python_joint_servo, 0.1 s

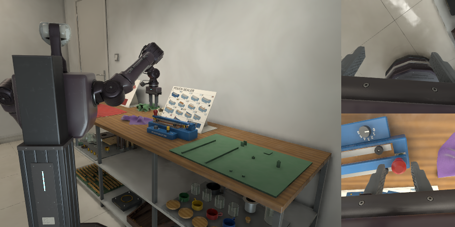R joints -37 142 23 81 -69 42 -14, 534 -407 935, 0 0 -100, 75 66 0, 42. L joints 23 -5 7 77 -37 -102 33, 554 185 648, 0 0 -100, 0 -100 0, 110. Torso joints 581. Base. Camera -967 -420 1237, 97 -7 -23, -6 -100 2
right.servo_j([-0.642, 2.478, 0.393, 1.415, -1.200, 0.741, -0.247])
right.gripper.move(0.042)
left.servo_j([0.403, -0.090, 0.118, 1.350, -0.654, -1.784, 0.569])
left.gripper.move(0.110)
torso.move(0.581)
base.move(0.000, 0.000, 0.000)

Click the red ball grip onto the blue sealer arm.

right.servo_j([-0.533, 2.443, 0.438, 1.587, -1.250, 0.709, -0.151])
